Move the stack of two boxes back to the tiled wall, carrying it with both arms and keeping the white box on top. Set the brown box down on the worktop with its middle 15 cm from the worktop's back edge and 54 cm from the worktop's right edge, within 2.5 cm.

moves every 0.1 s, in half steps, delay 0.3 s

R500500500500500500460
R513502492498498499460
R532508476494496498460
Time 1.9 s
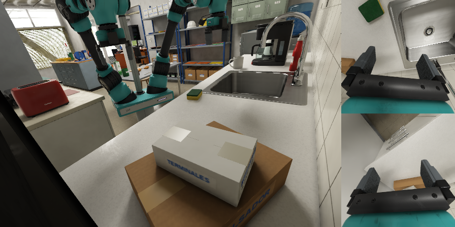C527 R443520409501600500587500549094 L556519467500600500588500548094

R554514460491492498460
R574518447488490496460
R584522440486490495460
R586522437485488494460
R586522437483486493460
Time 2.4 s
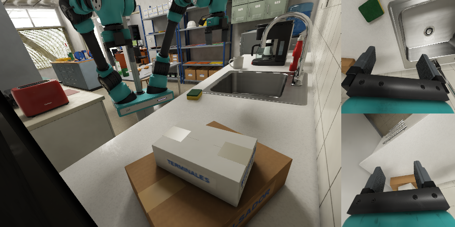C527 R452522403502600495585501552062 L556519467500600500588500548094

R587524435482486494461
R586526437482486494500
R586528437482486491500
R586530434480484493500
R583528434480484493500
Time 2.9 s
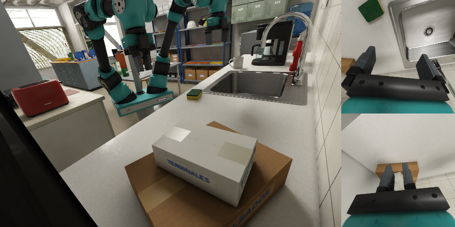C527 R475528385508598481578505562017 L556519467500600500588500548094

R584530433479484492500
R583534434477482491500
R583538434474480491500
R581538433473480490500
R576540437473478490500
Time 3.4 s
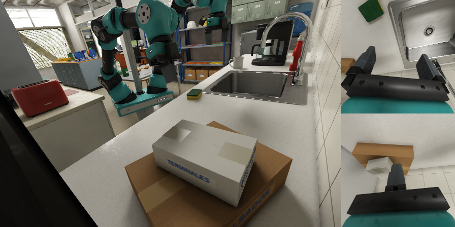C527 R498536368518592466569512571000 L556519467500600500588500548094

R571542441471478489500
R561542448471478489500
R553544452471478489500
R537536463474480491500
R522526477482486494500
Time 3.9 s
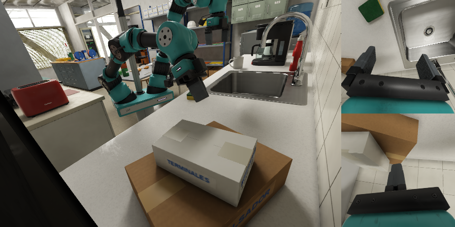C527 R518547351534580450555526579000 L556519467500600500588500548094

R511512488489492495500
R505506494
hold
hold
R500502500
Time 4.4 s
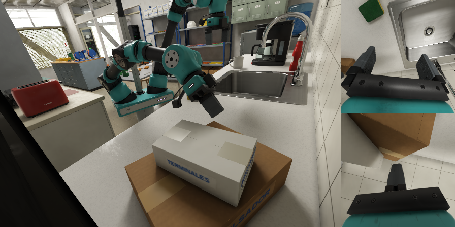C527 R526554344546568443547536581000 L556519467500600500588500548094

R501514498
R500528497
R500540497
R501544498
R500540500
R500528500
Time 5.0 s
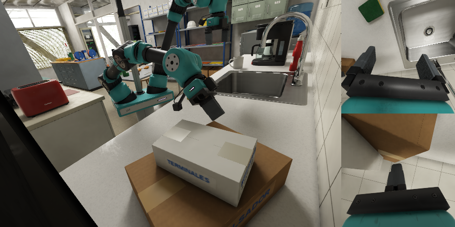C527 R526558344546568443547536581000 L556519467500600500588500548094

R500518500
R500518500
hold
hold
R502518514
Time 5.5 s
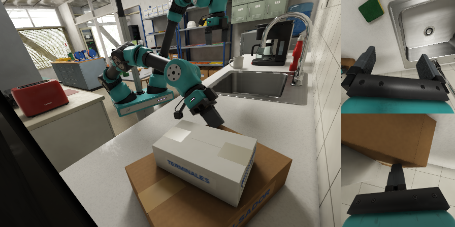C527 R526564344546567442547536580000 L556519467500600500588500548094

R503520530
R506518546
R507518555
R507518558500500503500
R506518559
R507518548
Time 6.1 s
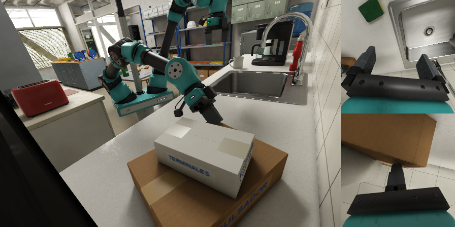C527 R526564349546567442547537580000 L556519467500600500588500548094

R505518531
R503518517
hold
hold
hold
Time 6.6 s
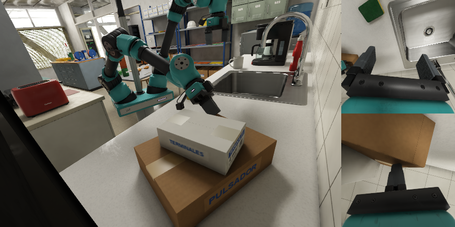C527 R528564362546567442547537580000 L556519467500600500587500548094

R499502502503502500500 L498508476497500498500
R496484505505504496540 L498516449491500496500
R488462506506504495540 L495524422488500493500
R478444506505506494540 L494526406483500493500
R463446503504508491540 L493532395482500491500
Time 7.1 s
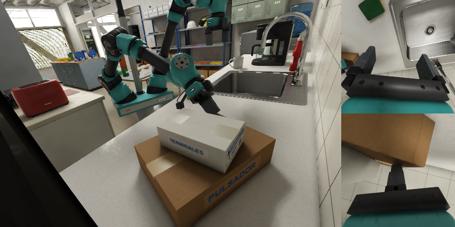C527 R528563362546568442548535580004 L556521462501600497588500548094

R452450504504510491540 L495534395480500490500
R437460501506510492540 L498536394480500490500
R427464501505508489540 L498536394480500490500
R413474493505508489540 L498536394478500489500
R404480489506510492536 L500536398477500488500
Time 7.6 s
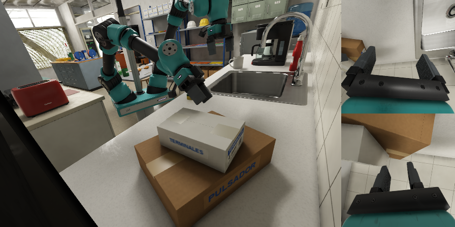C527 R519550364547567442556529578044 L554528437508598482588501548094

R397486484506510492500 L503538401478500489500
R397492479505508489500 L505536409478500489500
R395500470505508489500 L507536413478498489500
R399504465504508491500 L508534419480498490500
R402510458504508491500 L508536424480500490500
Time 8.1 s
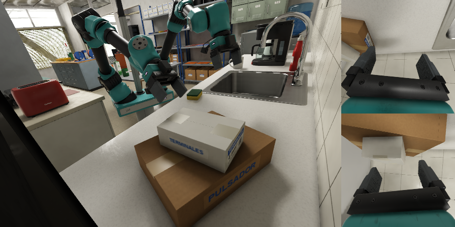C527 R494544361548565441565519574089 L554538410517592464588502548094

R407512451506510492500 L509534430480500490500
R417516447506508492500 L510532436482500491500
R427516444503508492500 L511530441482500491500
R447516454504506495500 L509522457485500494500
R469512467502504497500 L507514473491500496500
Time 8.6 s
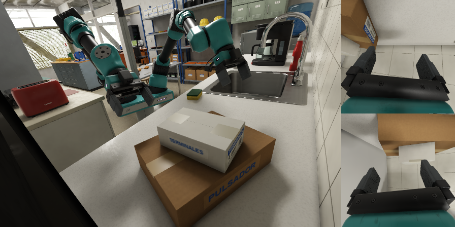C527 R467546350549564440572510569094 L556548389525582448588503548094

R481506476502502497500 L504508481492500497500
R482510474 L504510481492500497500
R483510473504502498500 L506512482494500495500
R484512468504502498500 L505514479494500495500
R484518454505502496500 L507518473491500496500
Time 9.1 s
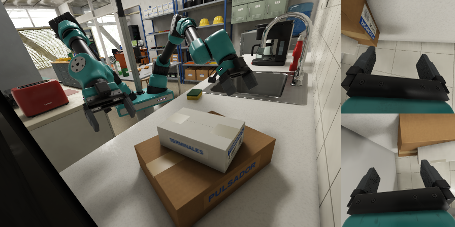C527 R455550340549562439575505566094 L557553379529575440588504548094

R485526437508504496500 L512522467488500496500
R492530427509502494500 L516526462485500494500
R504534416510500493500 L514526461484500491500
R514536416513498492500 L512526464486500492500
R530536423513496489500 L510518473489500495500
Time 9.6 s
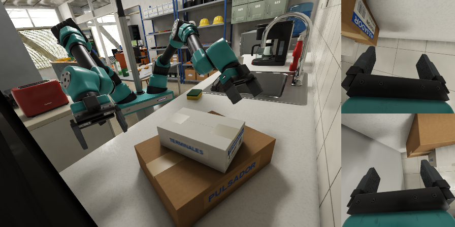C527 R451555328547560436580502560094 L560557372532568434588505548094

R539536440 L507514483492500497500
R524518471
hold
R499498502500502500500 L500500500
hold
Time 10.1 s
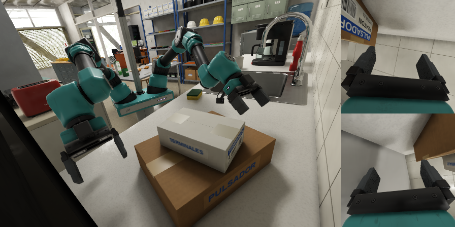C527 R454563312550561439580495560094 L562563365536559428588505547094

hold
R505514494 L503512492
R511528485 L506526485
R520544480 L506540475
R527546480 L505542466
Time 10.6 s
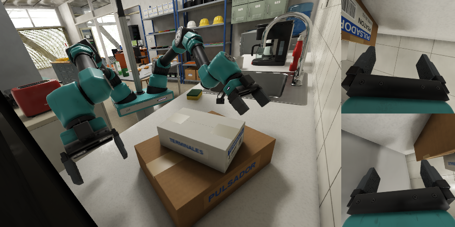C527 R454563311549561438581495559094 L562563365536559428588505547094

R537544483 L498538456
R541528488 L492524457
R537518497 L486516465
R526506505 L484504478
R520498507 L481498486
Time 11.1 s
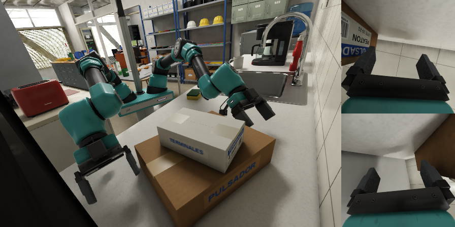C527 R462575306549562438581495559094 L563573355535559428588505547094

R518500509 L484500491
R517500507 L484500491
R515500506
hold
hold
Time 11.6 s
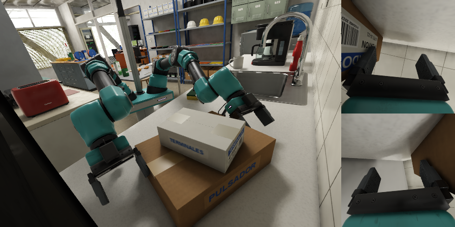C527 R466576307549561438581495559091 L560574352536559428588505548091

R512490504 L488490493
R514478505 L488478493
R512464507 L486464495
R511460505 L486456495
R511462505 L485460494
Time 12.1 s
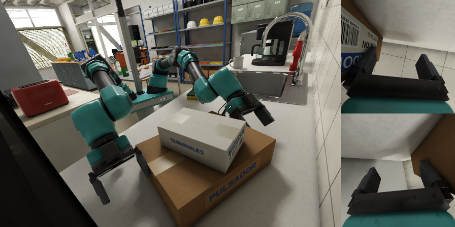C527 R466575307549562438581495559091 L560574352536560428588505548091

R511472505 L485470494
R514482505 L486480495
hold
hold
hold
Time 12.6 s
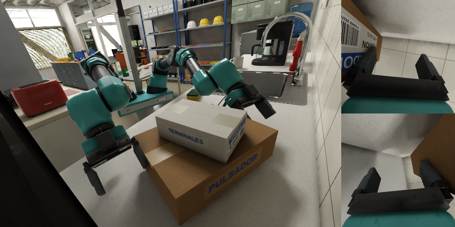C527 R466568307548562438581496559091 L560567352536560429588504548091

R525492513 L499488504
R541488522500498497500 L513486517
R559484531500496497500 L529482529496498502500
R568484535501496498500 L537482537498496503500
R581484542501496498500 L547480547
R587486544500494497500 L552482551499498502500
